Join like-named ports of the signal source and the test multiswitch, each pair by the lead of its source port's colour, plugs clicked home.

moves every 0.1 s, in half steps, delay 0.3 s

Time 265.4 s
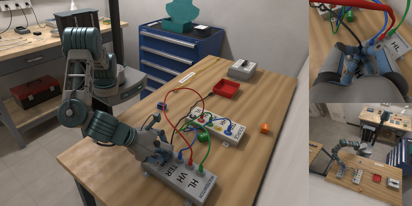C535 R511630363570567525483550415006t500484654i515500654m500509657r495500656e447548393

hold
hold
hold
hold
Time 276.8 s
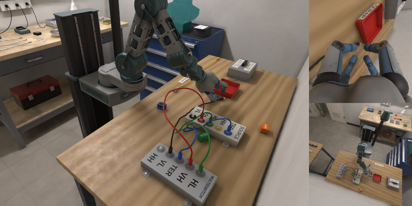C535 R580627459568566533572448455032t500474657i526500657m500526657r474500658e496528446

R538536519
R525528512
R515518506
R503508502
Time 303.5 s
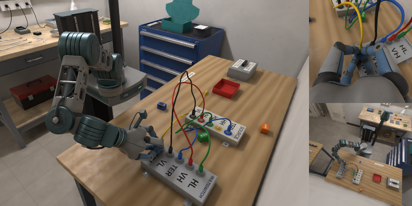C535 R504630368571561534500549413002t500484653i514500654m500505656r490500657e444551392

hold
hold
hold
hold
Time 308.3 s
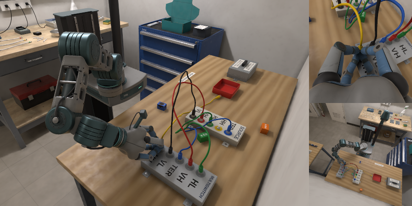C535 R504630368571561534500549413001t500484653i514500654m500504655r490500657e444551392

hold
hold
hold
hold
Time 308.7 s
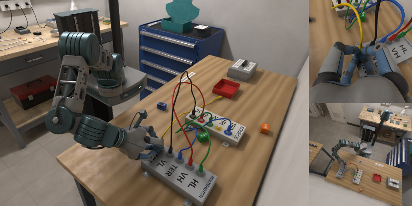C535 R504630368571562534500549413000t500484653i514500654m500502654r490500658e444551392

hold
hold
hold
hold
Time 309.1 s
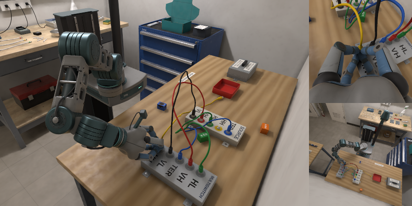C535 R504630368571562534500549413000t500484653i514500654m500502654r490500658e444551392

hold
hold
hold
hold
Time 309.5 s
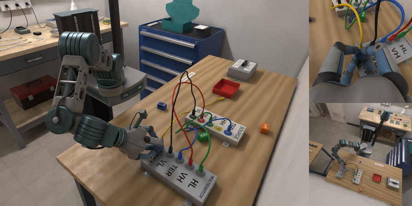C535 R504630368571562534500549413000t500484653i514500654m500502654r490500658e444551392

hold
hold
hold
hold
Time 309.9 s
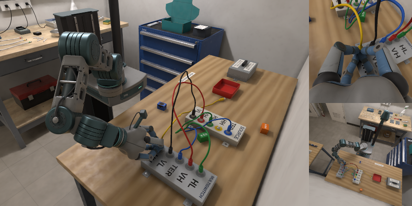C535 R504630368571562534500549413000t500484653i514500654m500502654r490500658e444551392

hold
hold
hold
hold
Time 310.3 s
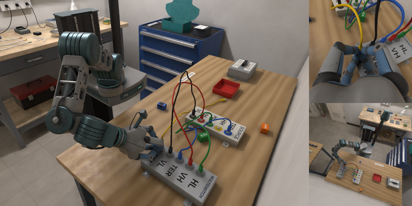C535 R504630368571562534500549413000t500484653i514500654m500502654r490500658e444551392

hold
hold
hold
hold
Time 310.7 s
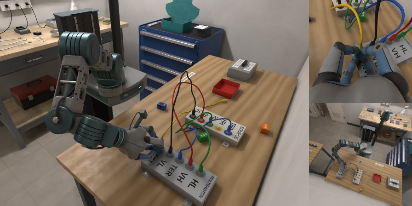C535 R504630368571562534500549413000t500484653i514500654m500502654r490500658e444551392

hold
hold
hold
hold
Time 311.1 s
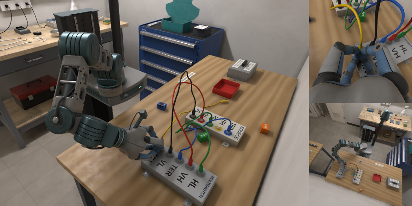C535 R504630368571562534500549413000t500484653i514500654m500502654r490500658e444551392

hold
hold
hold
hold
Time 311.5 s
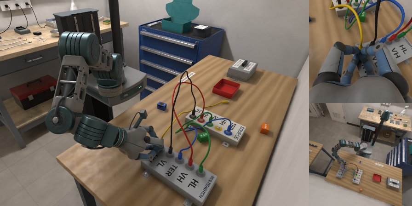C535 R504630368571562534500549413000t500484653i514500654m500502654r490500658e444551392

hold
hold
hold
hold
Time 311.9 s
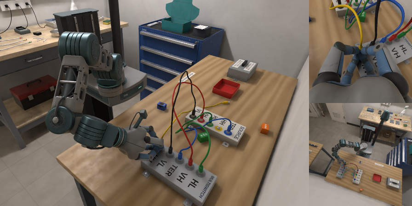C535 R504630368571562534500549413000t500484653i514500654m500502654r490500658e444551392

hold
hold
hold
hold
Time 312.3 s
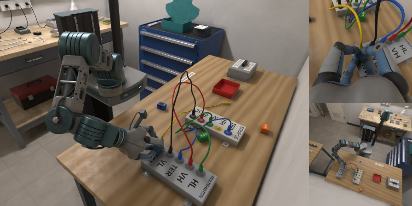C535 R504630368571562534500549413000t500484653i514500654m500502654r490500658e444551392

hold
hold
hold
hold
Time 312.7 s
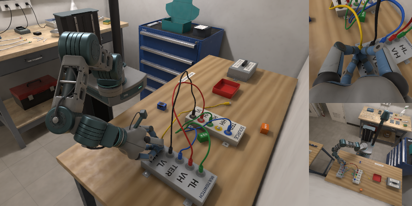C535 R504630368571562534500549413000t500484653i514500654m500502654r490500658e444551392

hold
hold
hold
hold
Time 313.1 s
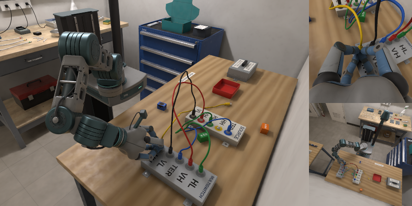C535 R504630368571562534500549413000t500484653i514500654m500502654r490500658e444551392

hold
hold
hold
hold
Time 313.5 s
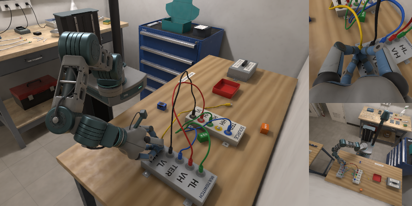C535 R504630368571562534500549413000t500484653i514500654m500502654r490500658e444551392

hold
hold
hold
hold
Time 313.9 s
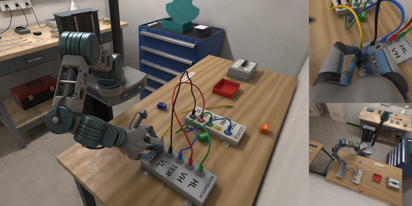C535 R504630368571562534500549413000t500484653i514500654m500502654r490500658e444551392

hold
hold
hold
hold
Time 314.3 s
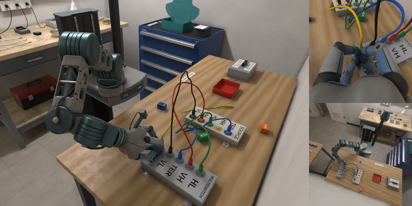C535 R504630368571562534500549413000t500484653i514500654m500502654r490500658e444551392

hold
hold
hold
hold
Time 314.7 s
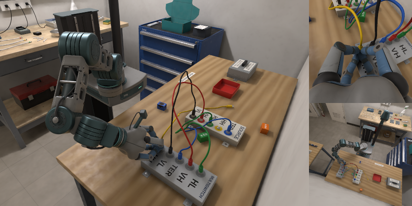C535 R504630368571562534500549413000t500484653i514500654m500502654r490500658e444551392

hold
hold
hold
hold
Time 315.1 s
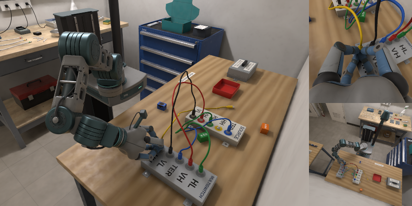C535 R504630368571562534500549413000t500484653i514500654m500502654r490500658e444551392

hold
hold
hold
hold
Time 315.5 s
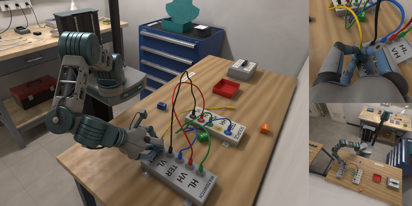C535 R504630368571562534500549413000t500484653i514500654m500502654r490500658e444551392

hold
hold
hold
hold
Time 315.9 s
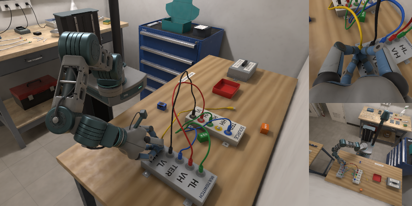C535 R504630368571562534500549413000t500484653i514500654m500502654r490500658e444551392

hold
hold
hold
hold
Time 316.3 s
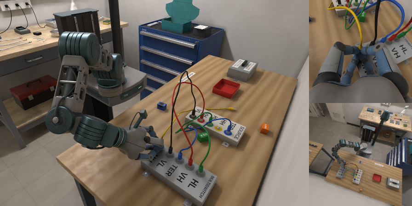C535 R504630368571562534500549413000t500484653i514500654m500502654r490500658e444551392

hold
hold
hold
hold
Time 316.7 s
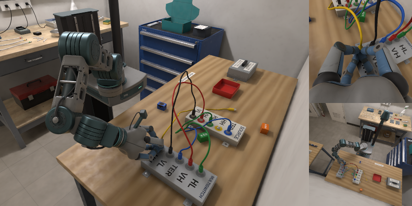C535 R504630368571562534500549413000t500484653i514500654m500502654r490500658e444551392

hold
hold
hold
hold
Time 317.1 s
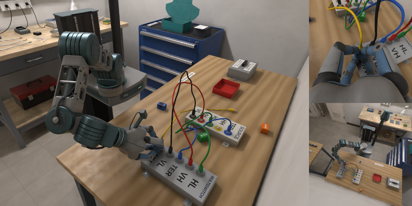C535 R504630368571562534500549413000t500484653i514500654m500502654r490500658e444551392

R510514503
R509508505t500527482i460500465m500461460r546500455
R506500506500500504500t500513493i479500485m500484484r524500480
R502498501t500496502i503500500m500513500r495500497
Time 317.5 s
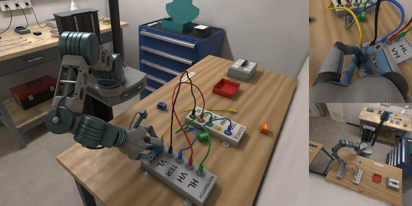C535 R504630368571562534500549413000t500484653i514500654m500502654r490500658e444551392

R491494495t500491504i512500503m500524504r486500500
R468484484t500489504i513500504m500525507r487500501
R446472486497500501500t500491503i511500503
R440450525490498501500t500498501i504500502
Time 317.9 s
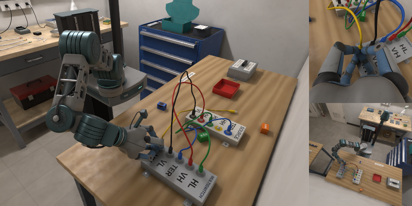C535 R503629368570563534499549413010t500480655i517500655m500509653r484500656e444550392

R451432578482496499500t500501500i501500500
R476438611473494499500i499500500
R496456620470492499500
R523472626469492501500
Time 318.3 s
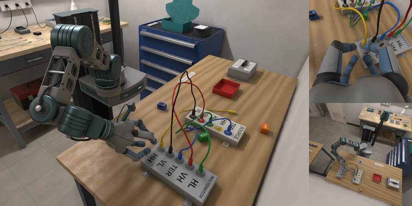C535 R492620373570565530500542409033t500473658i527500658m500525657r474500658e439540402

R543482626469492501500
R542494593478494502500
R525500549490496501500
R516500521496496500500e541500528
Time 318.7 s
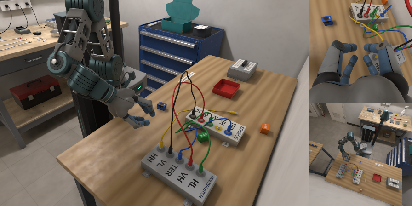C535 R495613398569570518504521402032t500474658i526500658m500526657r474500658e446525434

R516498521496496500500e568500522
R520500525496498500500e574500524
R517500523496498500500e561500526
R513500521495498502500e546500528
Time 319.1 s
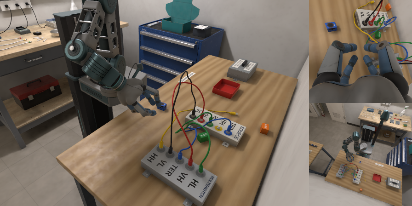C535 R500612405569571515506514401032t500474658i526500658m500526657r474500658e455524444

R515500522495498502500e536498530
R517500523495498502500e533500528
R515498522496498500500e531500527
R516498521496498500500e529500526
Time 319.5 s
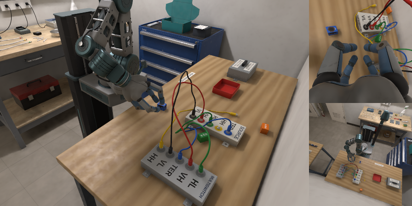C535 R503612410569572512507510401032t500474658i526500658m500526657r474500658e466524450

R526498531491498500500e541500542
R548498553484496500500
R570498572477496501500
R583498584472494500500
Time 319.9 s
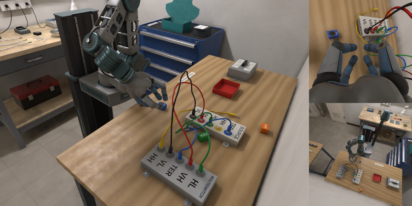C535 R507612415569572510508506401032t500474658i526500658m500526657r474500658e473524456

R591498591470494499500
R596498594470492499500
R599498593470492499500
R609502576470494499500e467498610
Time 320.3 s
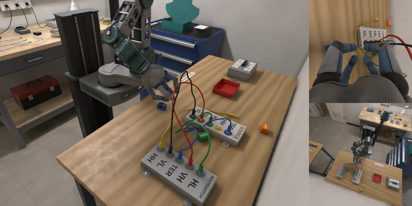C535 R523612431569572499512487402032t500474658i526500658m500526657r474500658e485524481

R624508557470494499500e460500567
R635514533470494499500e480504514
R644520510473494499500e519510479
R637530490476496498500e554516453
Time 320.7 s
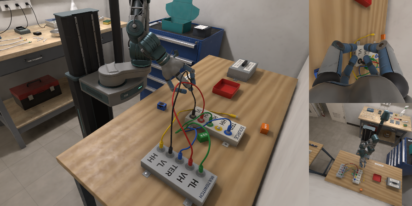C535 R546612446569571488517467407032t500474658i526500658m500526658r474500658e480524503

R621542472479496497500e571526444
R599550464483496497500
R577554461487498499500
R552544465
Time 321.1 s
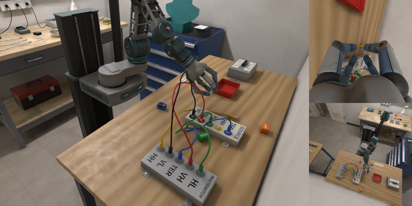C535 R573619445571567478520452415032t500474658i526500658m500526658r474500658e489527495

R529528477
R510512490498500499500
hold
hold
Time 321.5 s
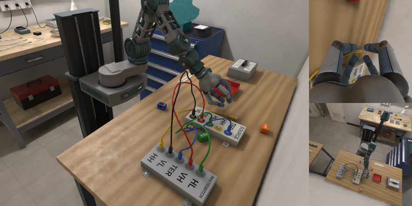C535 R585627438571566475521447418032t500474658i526500658m500526658r474500658e500533486

hold
hold
hold
hold
